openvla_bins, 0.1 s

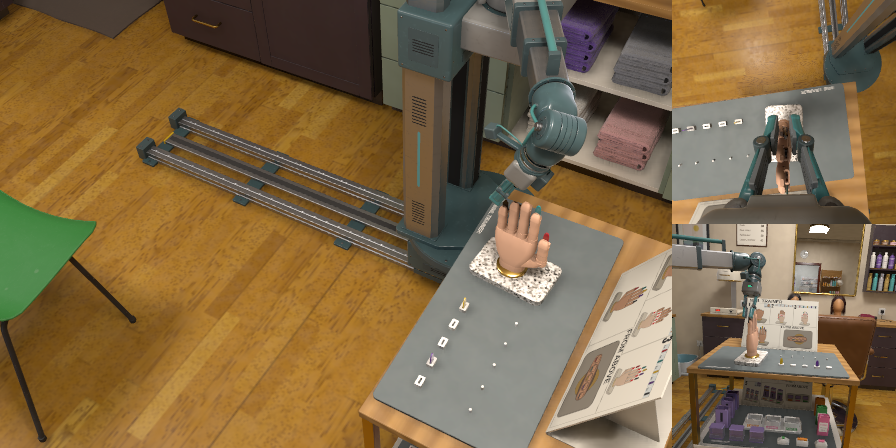R 325 -60 1588, -27 43 86, 61 -62 50, 14. Base. Camera 2165, -7 -66 -75

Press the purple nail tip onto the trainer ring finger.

120 131 125 126 124 118 45 128 128 128
